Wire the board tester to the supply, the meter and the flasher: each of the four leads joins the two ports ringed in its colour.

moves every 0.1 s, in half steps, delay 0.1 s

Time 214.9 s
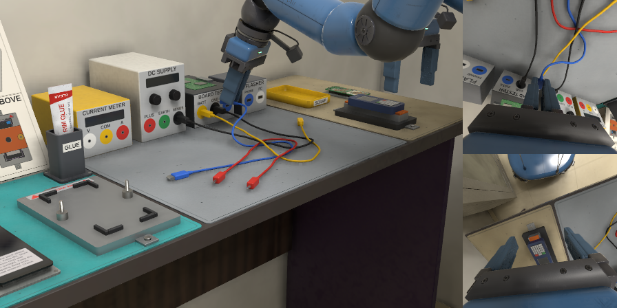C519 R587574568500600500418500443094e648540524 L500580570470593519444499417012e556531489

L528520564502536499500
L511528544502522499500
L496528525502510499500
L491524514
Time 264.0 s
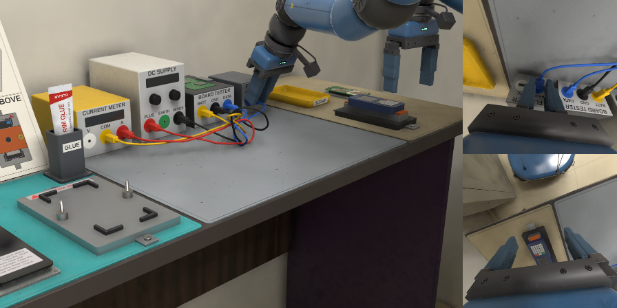C519 R587574568500600500418500443094e648540524 L512587596468589533429500430028e558523503

hold
hold
hold
hold
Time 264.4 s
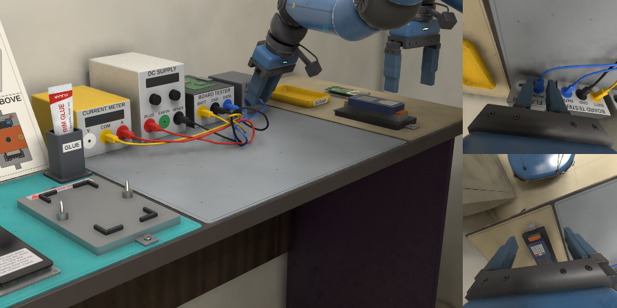C519 R587574568500600500418500443094e648540524 L512588596468589533429500430028e558523503

L503494498
L506486495
L513478488
L517470480
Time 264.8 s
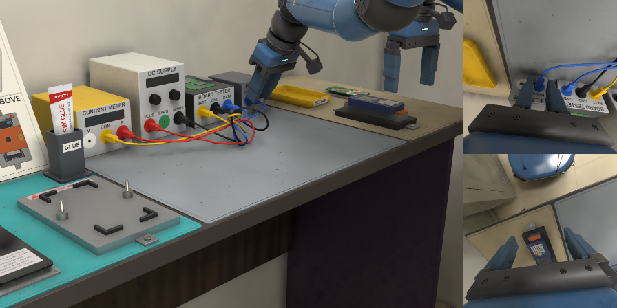C519 R587574568500600500418500443094e648540524 L513585595468589533429500430028e559525501

L526460471
L535454464500498500522
L544450455
L552448449500500500500
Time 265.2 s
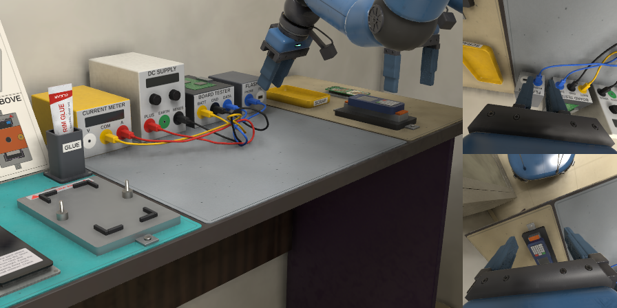C519 R587574568500600500418500443094e648540524 L521575587468589533429500429034e564531492

L550452450
L544460455
L529472468
L517484482
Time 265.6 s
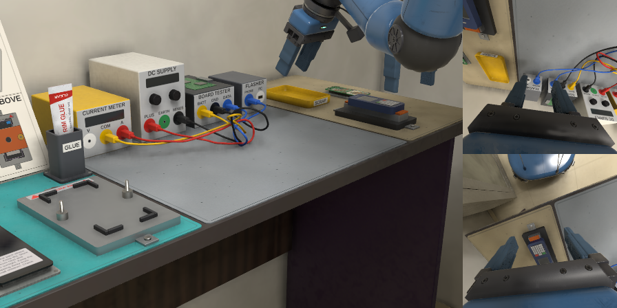C519 R587574568500600500418500443094e648540524 L530566577468589533429500430050e569536484

L507494492
L503498498
hold
hold
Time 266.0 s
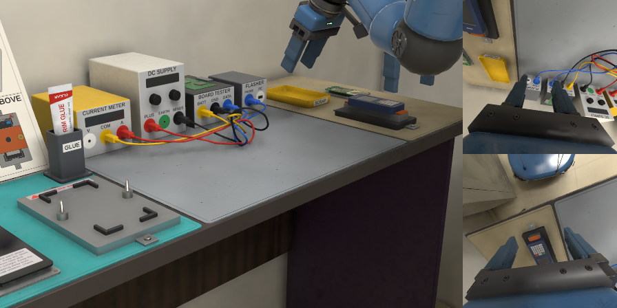C519 R587574568500600500418500443094e648540524 L531565576468589533429500429050e569536483

hold
L488500494
L475504486500500500473
L456508475499500498500
L440512463
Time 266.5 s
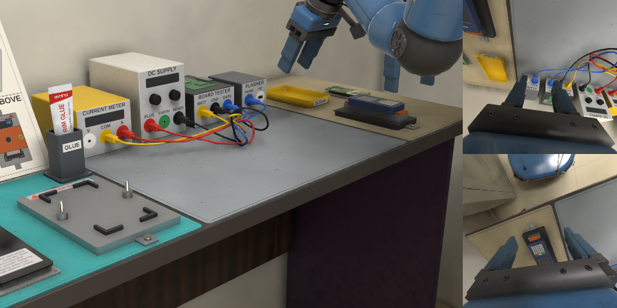C519 R587574568500600500418500443094e648540524 L527566574468589533429500429050e568537481

L422514453498500497500
L412514446496500498500
L406516445
L406518445499500498500
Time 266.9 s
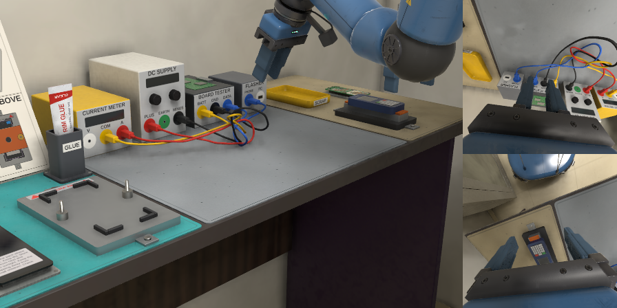C519 R587574568500600500418500443094e648540524 L510569563470590531429500430023e562538477

L409516446498500497500
L409516446496500498500
L409516446496500498500
L409516446
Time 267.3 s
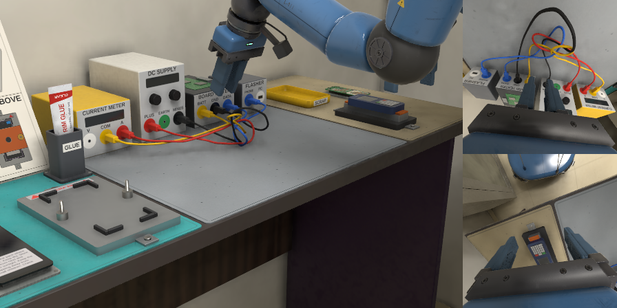C519 R587574568500600500418500443094e648540524 L489573551472591529429500430023e555537474

L409516446497498500500
L409516446496498498500
L408514444498500497500
L410514447498500497500
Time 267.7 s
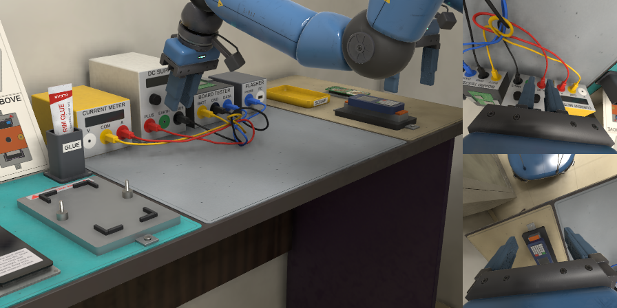C519 R587574568500600500418500443094e648540524 L469577539473592527429500429023e545534473

L418514451497500500500
L432512459497500500500
L453506470
L472502483
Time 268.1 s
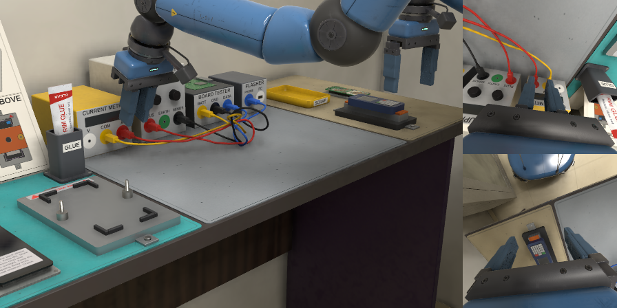C519 R587574568500600500418500443094e648540524 L452580528475593526429500430023e535529473

L487500492
hold
hold
hold
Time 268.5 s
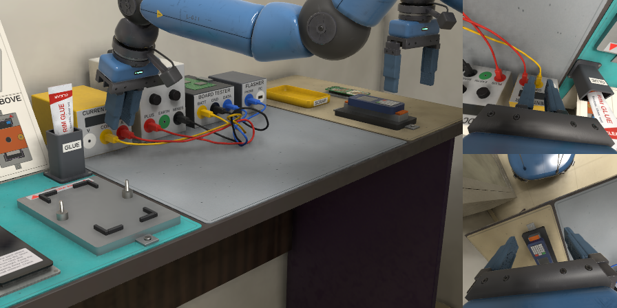C519 R587574568500600500418500443094e648540524 L449580527475593526429500430023e534528473

L500504500
L498506504
L495510506
L492514509
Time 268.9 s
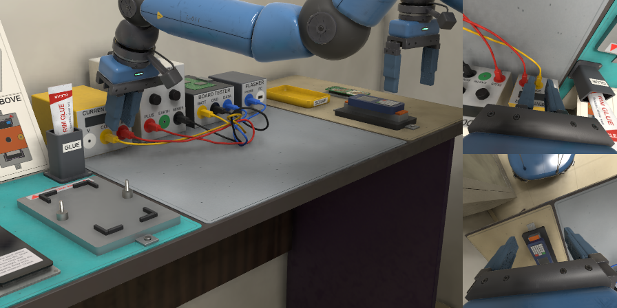C519 R587574568500600500418500443094e648540524 L449581527475593526429500429023e534528474

L490520510
L490522513
L491520512
L492516509
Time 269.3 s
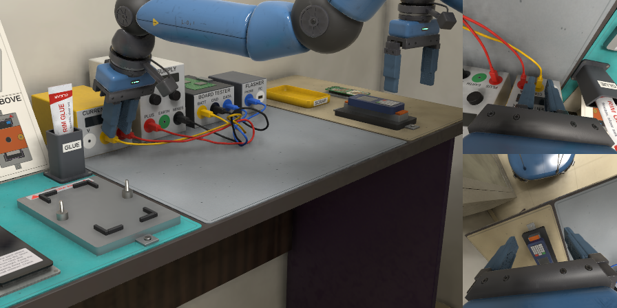C519 R587574568500600500418500443094e648540524 L447586530475593526429500429023e531525476

L495512506
L498506504
L498502501
hold
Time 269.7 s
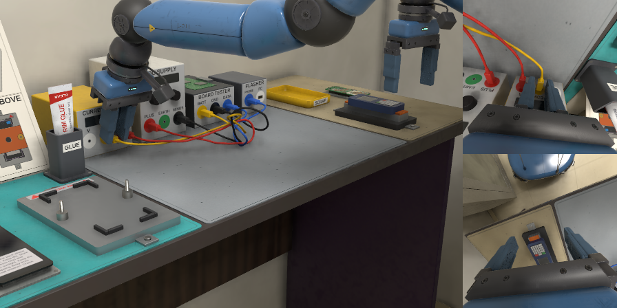C519 R587574568500600500418500443094e648540524 L446588531475593526429500429023e530524477

hold
L500498500500500500477
hold
hold
hold
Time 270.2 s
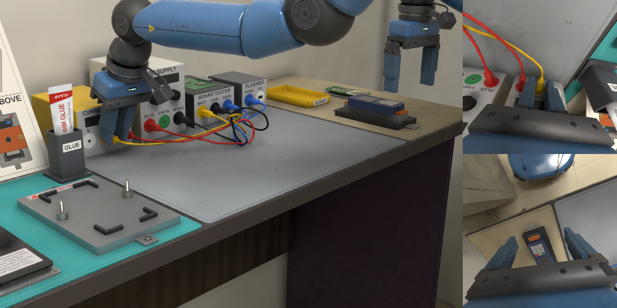C519 R587574568500600500418500443094e648540524 L446588531474593525429500429012e530524477

L500500500
hold
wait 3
L498500504
L493500508
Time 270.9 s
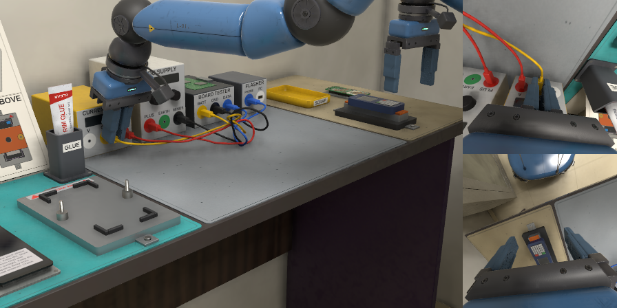C519 R587574568500600500418500443094e648540524 L445588531474593525429500429011e529524477

L488500514
L483500520
L478500524
L478500524
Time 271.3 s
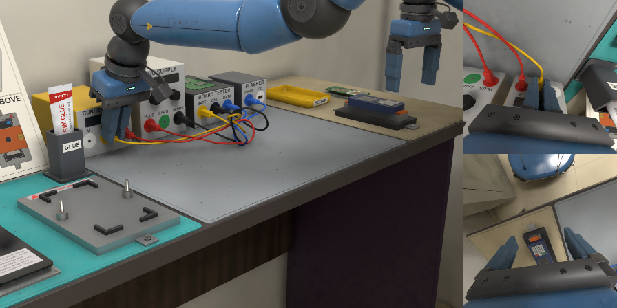C519 R587573568500600500418500443094e648540524 L445588531476594524429500429011e527521478

hold
L477500522
hold
L478500524
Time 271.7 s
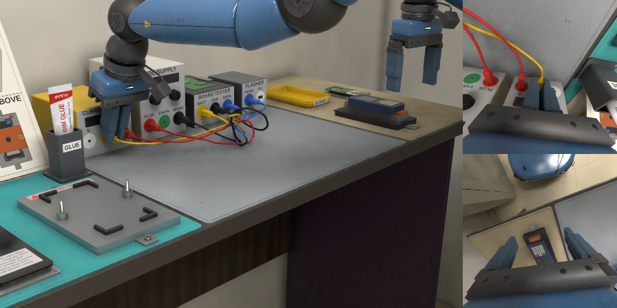C519 R587573567500600500418500443094e648540524 L445588531477594523429500429011e526521479

hold
L481500522
L485500516
L493500510
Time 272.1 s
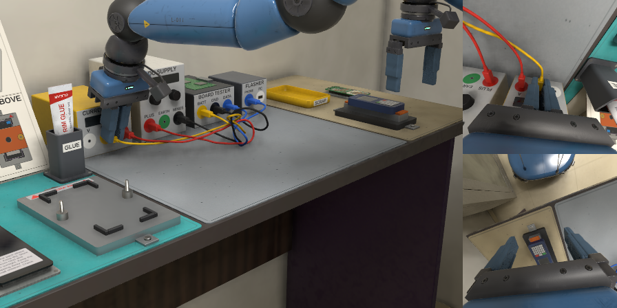C519 R587573567500600500418500443094e648540524 L445588531476594524429500429011e527521479

L498500504
L503500500
L506498498
L507498500
